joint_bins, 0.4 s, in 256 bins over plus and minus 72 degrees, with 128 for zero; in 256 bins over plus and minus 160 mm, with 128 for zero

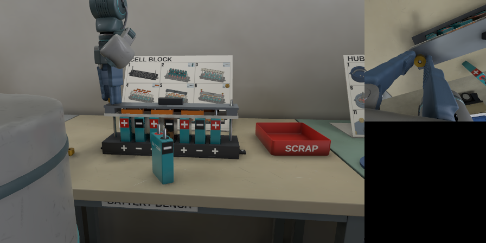R joints 22 33 117 0 30 -150, 474 -176 950, -1 1 -100, -79 -61 0, 24. Torso joints 264. Base. Camera -311 -275 1079, 96 -11 -25, -12 -99 -1

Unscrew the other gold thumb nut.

128 128 127 128 128 100 104 128 128 128 128
